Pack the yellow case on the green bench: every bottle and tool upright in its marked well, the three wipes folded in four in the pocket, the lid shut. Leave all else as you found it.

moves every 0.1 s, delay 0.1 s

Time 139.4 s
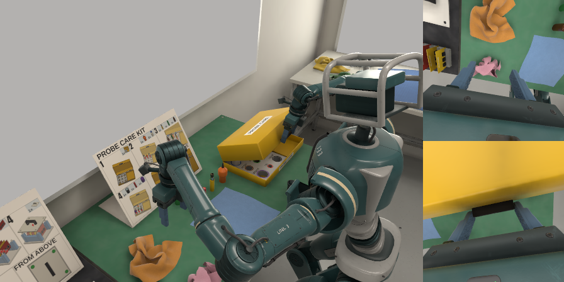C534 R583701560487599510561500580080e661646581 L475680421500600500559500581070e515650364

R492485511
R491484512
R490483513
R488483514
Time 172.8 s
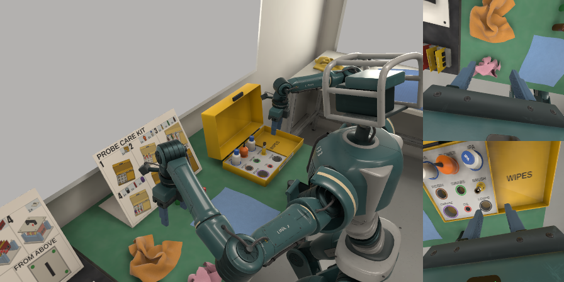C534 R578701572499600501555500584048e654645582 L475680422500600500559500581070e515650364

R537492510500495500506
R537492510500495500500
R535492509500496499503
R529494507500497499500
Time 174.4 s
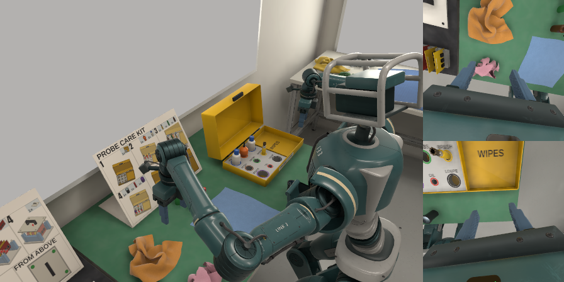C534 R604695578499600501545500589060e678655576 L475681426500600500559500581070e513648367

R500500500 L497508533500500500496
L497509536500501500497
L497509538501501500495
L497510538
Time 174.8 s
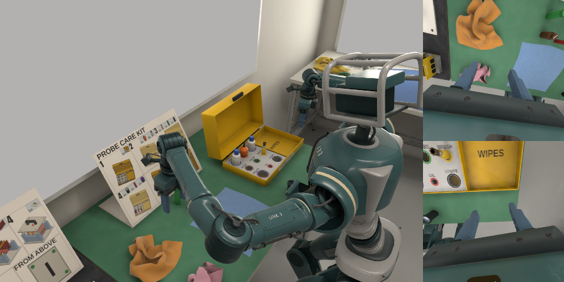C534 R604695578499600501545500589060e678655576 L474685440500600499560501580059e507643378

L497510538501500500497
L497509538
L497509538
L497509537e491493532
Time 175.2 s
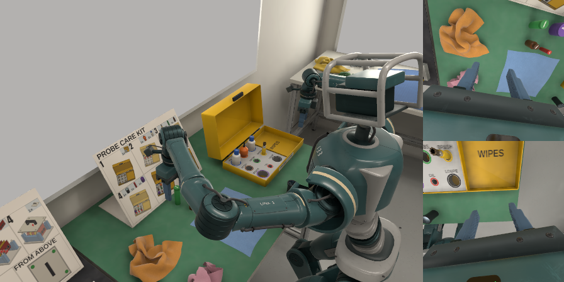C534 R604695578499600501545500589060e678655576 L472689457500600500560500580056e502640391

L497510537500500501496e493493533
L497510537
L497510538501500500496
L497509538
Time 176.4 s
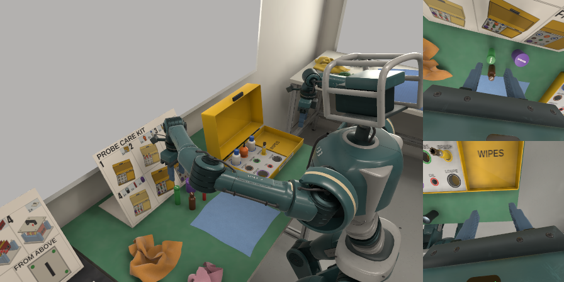C534 R604695578499600501545500589060e678656576 L469708495500600499560501580044e497646427

L500514500
L500509500
L500506500
hold
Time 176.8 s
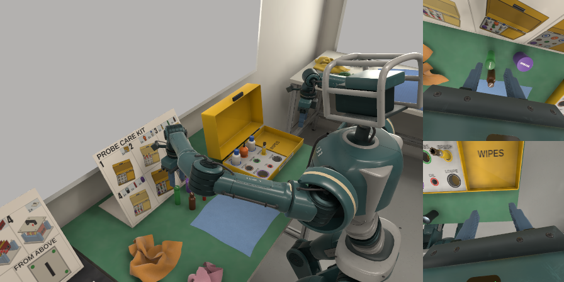C534 R604695578499600501545500589060e678656576 L469713495500600500560501580044e497648427

hold
hold
L500501499
L499503498
L499506497e500499498
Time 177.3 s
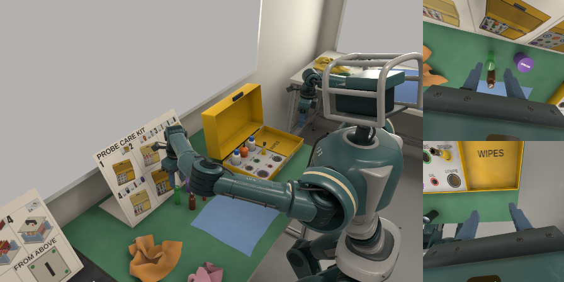C534 R604695578499600501545500589060e678656576 L469714495500600500560501580044e497648426

L499508497501500500500
L499510497
L499513496500500499496
L499514498
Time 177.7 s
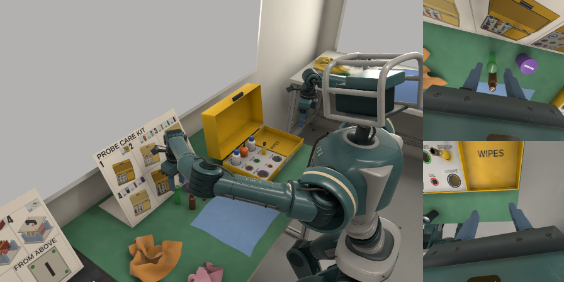C534 R604695578499600501545500589060e678655576 L469718493500600500560500580044e496649425

L500515500500500500496
L500513500
L500510500
L500506500
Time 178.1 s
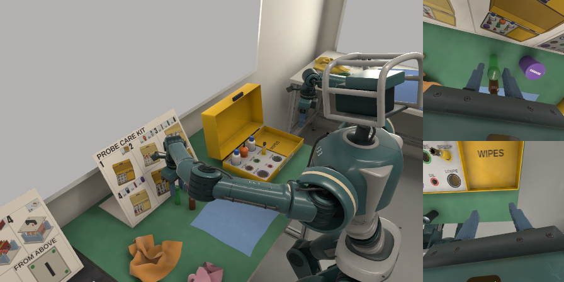C534 R604695578499600501545500589060e678655576 L468724493500600500560500580038e496652426

L500504500
hold
hold
hold
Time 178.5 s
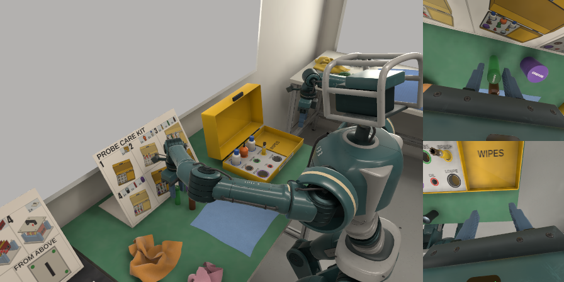C534 R604695578499600501545500589060e678655576 L468725493500600500560500580038e496653426

L500500500500500500497
hold
L500500500500500500497
hold
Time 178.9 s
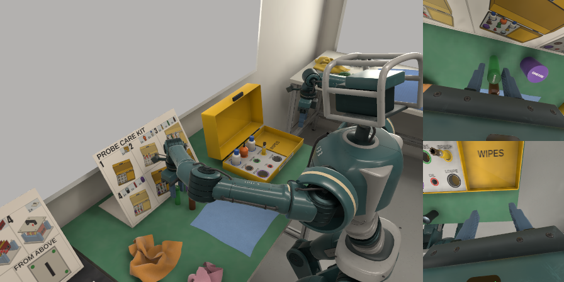C534 R604695578499600501545500589060e678655576 L468725493500600500560500580032e496653426

L500500500500500500497
hold
L500500500500500500497
hold
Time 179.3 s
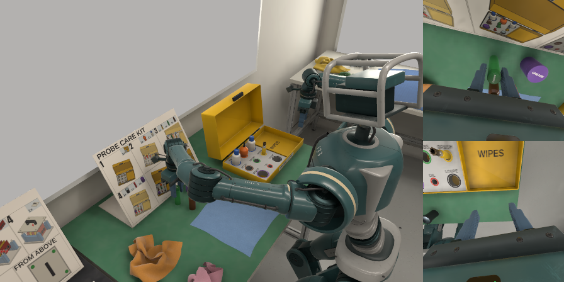C534 R604695578499600501545500589060e678655576 L468725493500600500560500580026e496653426

L500500500500500500497
hold
L500500500500500500497
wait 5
L500497500
L500493500
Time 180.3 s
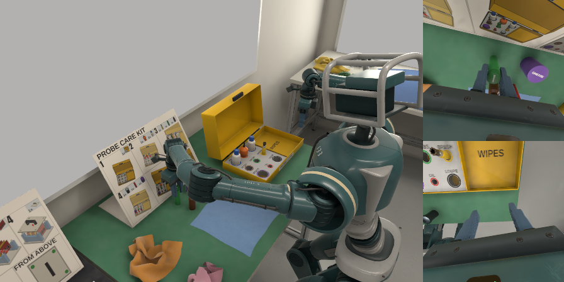C534 R604695578499600501545500589060e678655576 L468725493500600500560500580023e496652426

L500488500
L500483500
L500477500
L501472500
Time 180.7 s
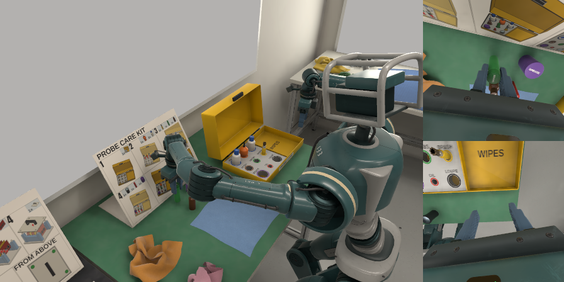C534 R604695578499600501545500589060e678655576 L468719493500600500560500580023e496649425

L501470500
L502469500
L508471504e504484501
L515475508e504485503
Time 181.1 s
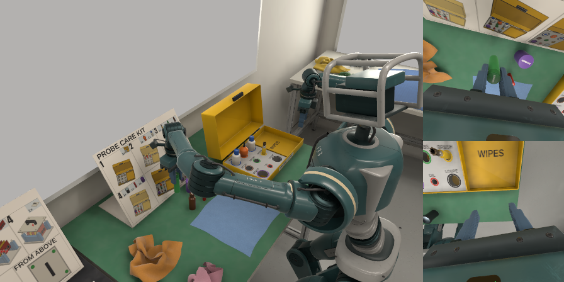C534 R604695578499600501545500589060e678656576 L469706493500600500560500580023e498643424

L525484513e504488505
L532493516
L536498518
L536499519
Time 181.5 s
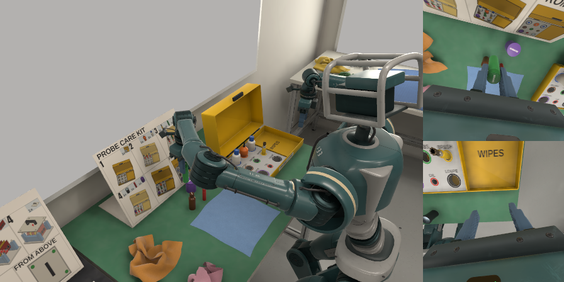C534 R604695578499600501545500589060e678656576 L481700499500600500560500580023e499639427

L536500518
L536501518
L536501518
L536500519
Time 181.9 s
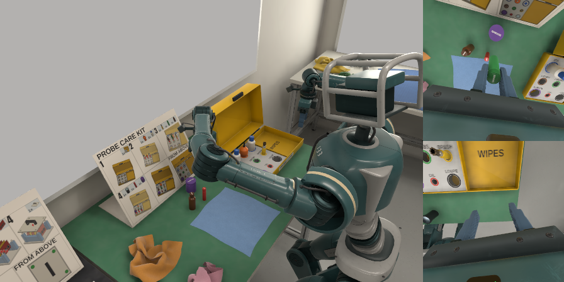C534 R604695578499600501545500589060e678656576 L497700507500600500560500580023e501637434

L535500519e508493519
L536500518
L536500518
L535500520
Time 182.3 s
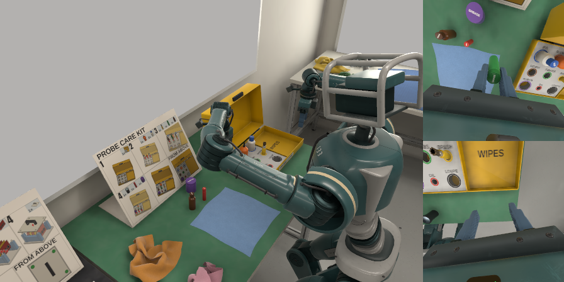C534 R604695578499600501545500589060e678655576 L513700516500600500560500580023e505635443

L533500522
L532500524
L530501526
L529501528
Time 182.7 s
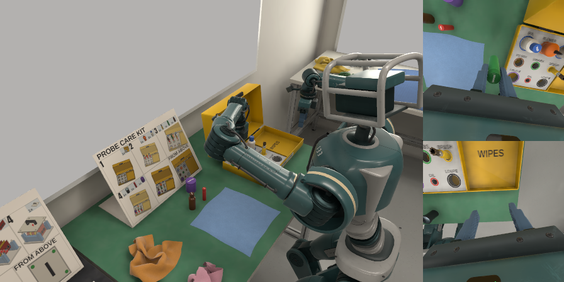C534 R604695578500600501545500589060e678655576 L528700526500600500560500580023e511635455

L528501529e521501530
L527501530e524501530
L526501530
L526501530
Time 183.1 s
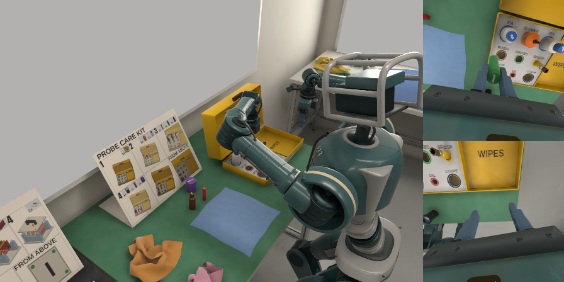C534 R604695578499600501545500589060e678655576 L540700539500600500560500580023e522637469

L526503530
L525506528
L517511520
L509516511
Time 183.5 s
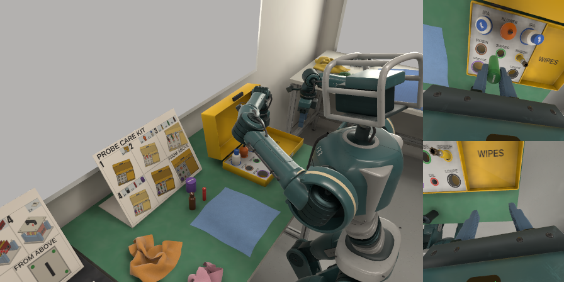C534 R604695578499600501545500589060e678655576 L551702551500600500560500580023e533641480

L503519505
L501519502
L500516500
L500512500
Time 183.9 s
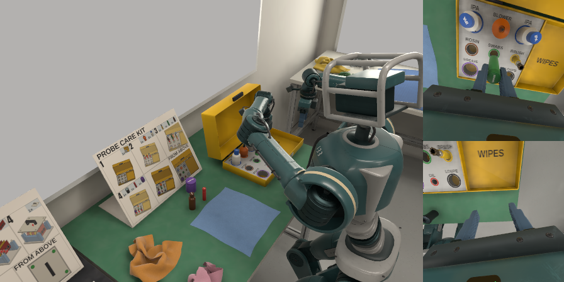C534 R604695578499600501545500589060e678655576 L552710553500600500560500580023e534646481

L499508500
L500505500
L500502500
hold
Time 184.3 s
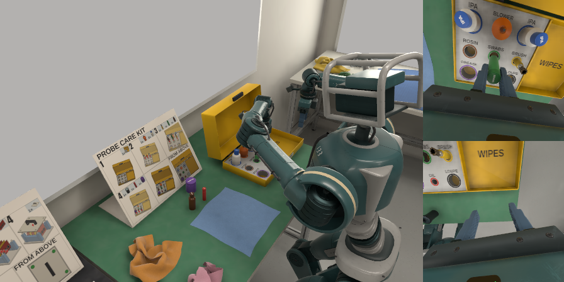C534 R604695578499600501545500589060e678655576 L552713553500600500560500580023e534647481

hold
L500501500
L500502500
L500504500
L500505500
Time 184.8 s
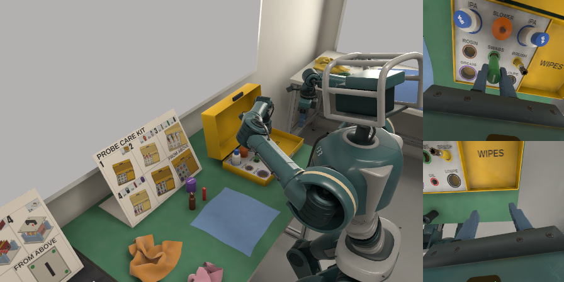C534 R604695578499600501545500589060e678655576 L552714553500600500560500580023e534648481

L500505501
L500505501
L500504500
L499503500
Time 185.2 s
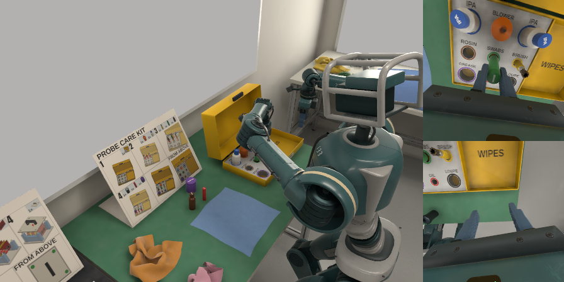C534 R604695578499600501545500589060e678655576 L552716553500600500560500580023e534649482

hold
L500500500
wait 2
L500500500
L500501500
L500502500
